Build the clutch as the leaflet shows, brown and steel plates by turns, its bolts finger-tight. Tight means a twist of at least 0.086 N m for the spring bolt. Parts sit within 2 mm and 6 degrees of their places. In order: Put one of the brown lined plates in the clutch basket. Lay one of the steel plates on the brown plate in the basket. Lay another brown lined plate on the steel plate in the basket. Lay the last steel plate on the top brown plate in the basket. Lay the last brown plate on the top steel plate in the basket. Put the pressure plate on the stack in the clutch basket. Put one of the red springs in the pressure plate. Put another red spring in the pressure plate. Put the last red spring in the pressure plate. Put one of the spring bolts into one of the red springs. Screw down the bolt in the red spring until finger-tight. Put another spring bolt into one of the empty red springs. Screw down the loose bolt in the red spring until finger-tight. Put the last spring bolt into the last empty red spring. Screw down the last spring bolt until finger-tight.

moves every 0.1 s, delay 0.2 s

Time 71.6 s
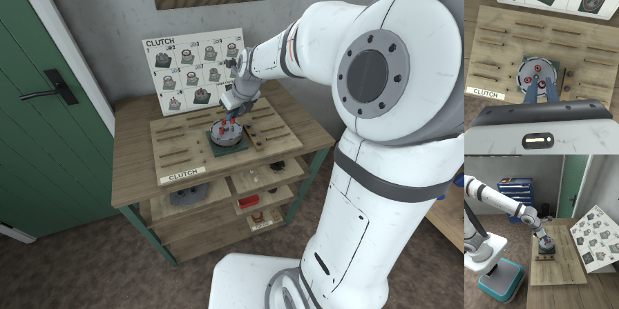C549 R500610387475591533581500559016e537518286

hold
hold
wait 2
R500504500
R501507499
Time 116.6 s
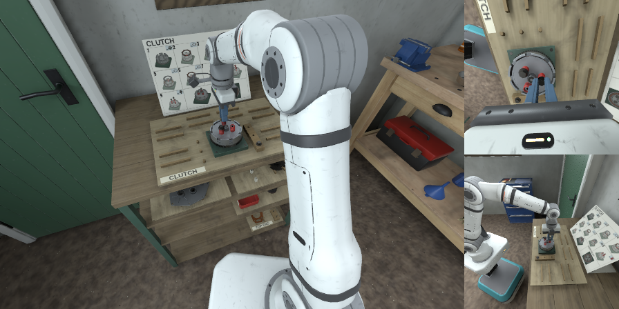C549 R493616392500600500476500597012e525529310

R500500500500563500500
R500500500500563500500
R500500500500564500500
R500500500499564500500
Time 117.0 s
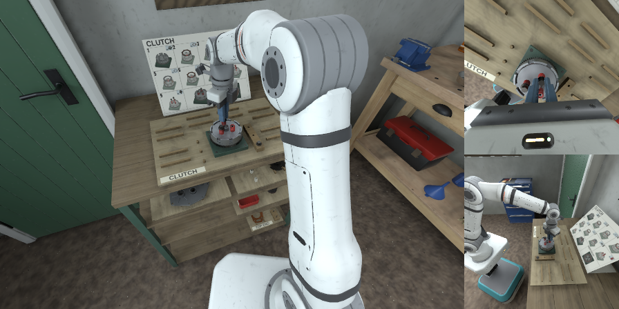C549 R493616392500600500559500581012e525529310

R500500500499564500500
R500500500500563500500
R500500500500563499500
R500500500500563499500
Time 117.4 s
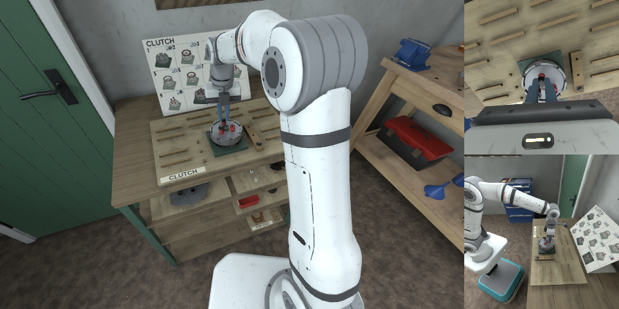C549 R493616392500600500600500506012e525529310

R500500500500564500500
R500500500500564500500
R500500500500564500500
R500500500500564500500
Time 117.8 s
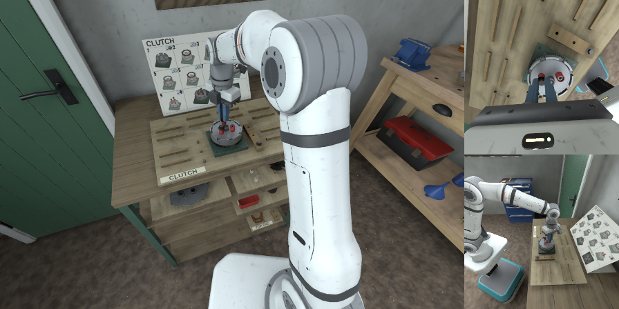C549 R493616392500600500569500428012e525529310

R500500500500563500500
R500500500500561500500
R500500500500551500500
R500500500500539500510
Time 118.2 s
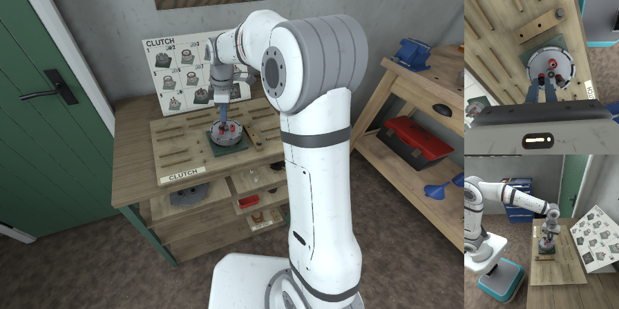C549 R493616392500600500489500401012e525529310

R500500500500522500508
hold
hold
R500500500500497500500
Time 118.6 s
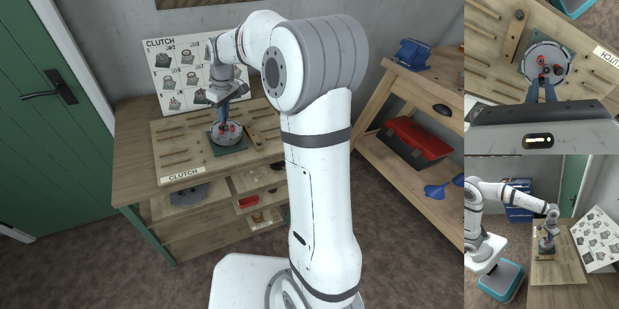C549 R493616392500600501438500422014e525529310

R500499500500487500500
R500498500500475500500
R500498500500458500500
R500499500500445500500
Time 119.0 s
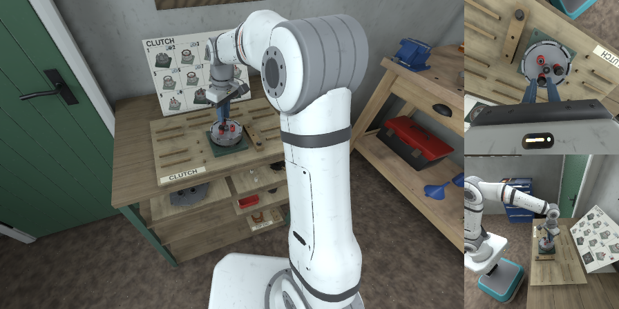C549 R493616392500600500442500419020e525529310

R500500500500438500500
R500500500500437500500
R500500500500437500500
R500500500500436500500
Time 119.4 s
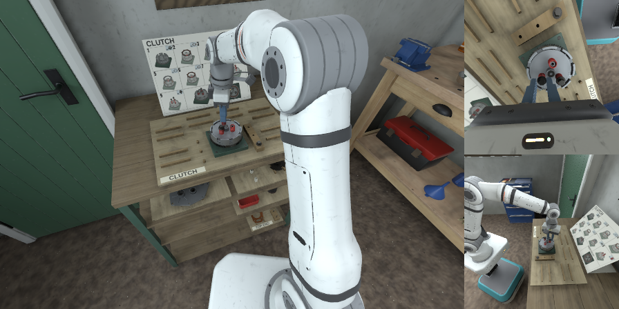C549 R493615392500600500495500400020e525529310

R500500500500436500500
R500499499500436500500
R500499499500437500500
R500499500500437500500
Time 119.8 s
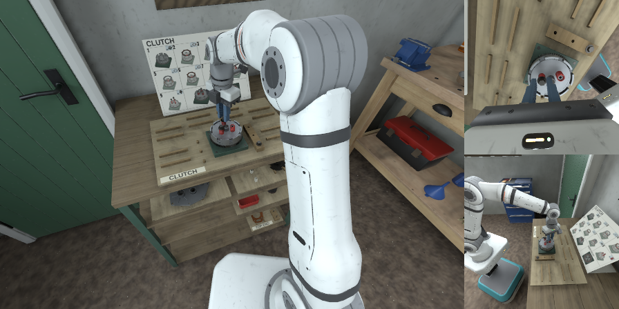C549 R493615392500600500580500441020e525529310

R500500500500437500500
R500500500500436500500
R500500500500436500500
R500500500500436500500
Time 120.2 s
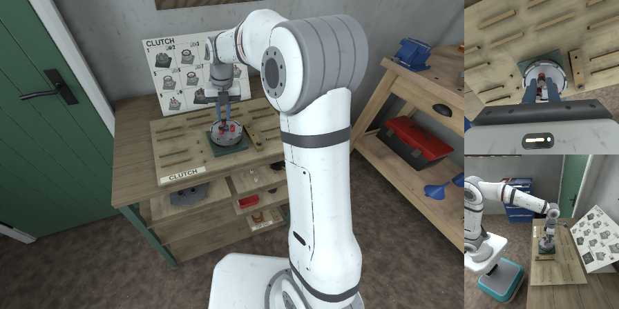C549 R493615392500600500597500523020e525529310

R500500500500437500500
R500500500500437500500
R500499500500437500500
R500500500500436500500
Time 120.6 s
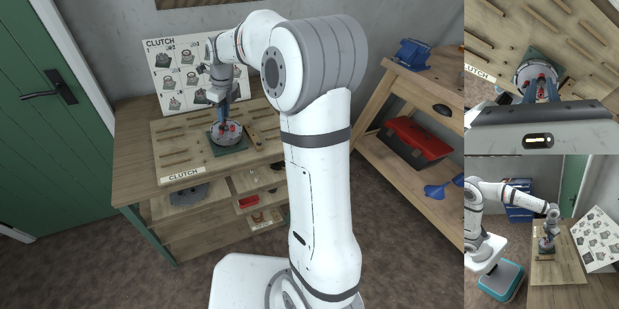C549 R493615392500600500545499589020e525529310

R500500500500436500500
R500500500500436500500
R500501500500437500500
R500501499500439500500
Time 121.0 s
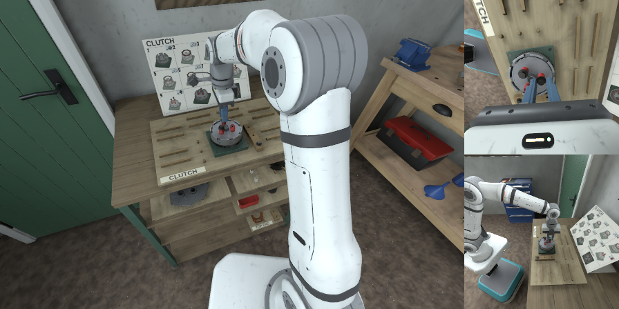C549 R493615392500600500460500592020e525529310

R500501499500449500500
R500500500500461500480
R500500500500478500500
hold
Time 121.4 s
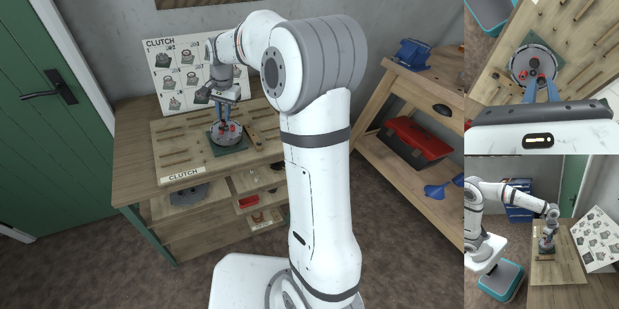C549 R493616392500600500406500534020e525529310

hold
hold
hold
R500500500500512501500
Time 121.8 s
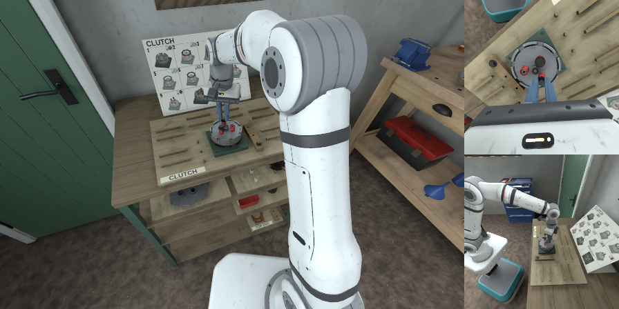C549 R493616392501600500401500515012e525529310

R500500500500526501500
R500500500500544500500
R500500500500555500500
R500500500500562500500
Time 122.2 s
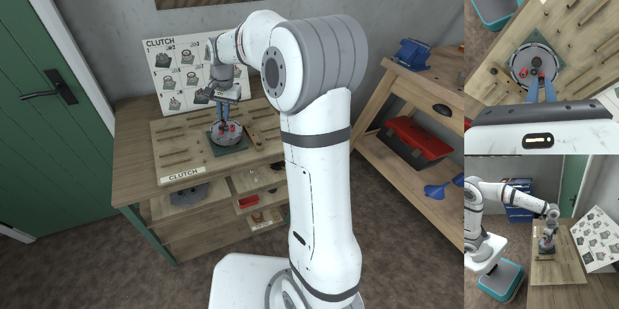C549 R493616392500600500407500537012e525529310

R500500500500563500500
R500500500499564500500
R500500500499564500500
R499500500500564500500
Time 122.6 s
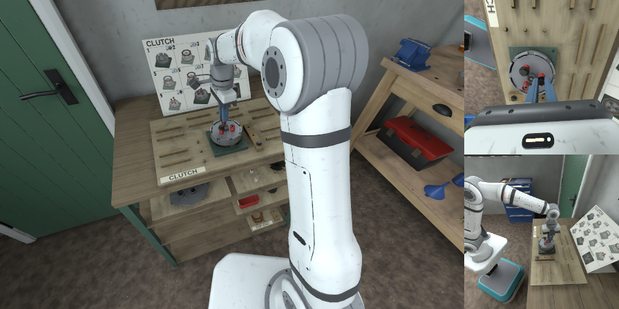C549 R493616392500600501466499594012e525529310

R499500500500563499500
R500500500500563499500
R500500500500563500500
R500500500500564500500
